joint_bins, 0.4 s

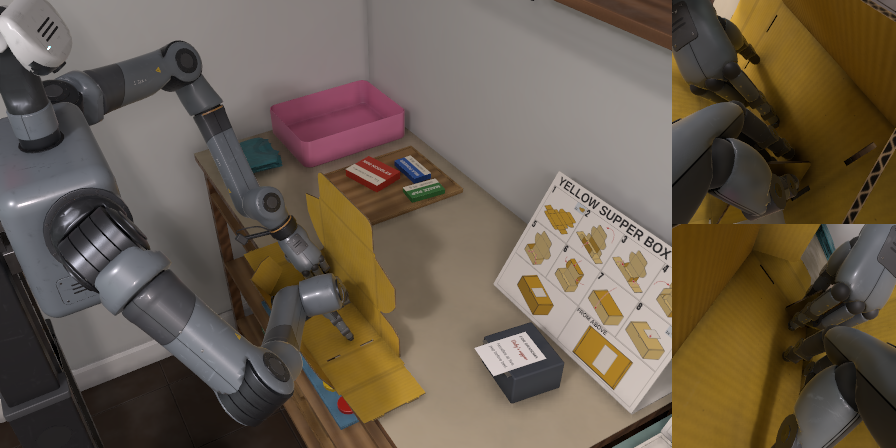R joints 26 44 -68 99 29 -28 -15, 504 -56 16, 39 -5 -92, 19 98 3, 74, tips 17 -14 120, 29 108 123, 6 44 75, -13 40 67. L joints 81 43 -132 96 -10 -16 72, 499 84 32, 33 25 -91, -19 96 19, 8, tips 19 -42 121, 26 -79 129, 6 -53 124, -13 -49 120. Torso joints 768. Base. Camera 38 -1065 1123, 34 72 -61, 88 -46 -6

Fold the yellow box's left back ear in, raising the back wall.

128 128 128 128 128 128 128 155 128 128 128 128 128 128 128 128 128 128 128 128 157 104 98 132 162 123 128 0 128 128 128 128 124 128 128 127 129 128 128 128 128 128 128 128
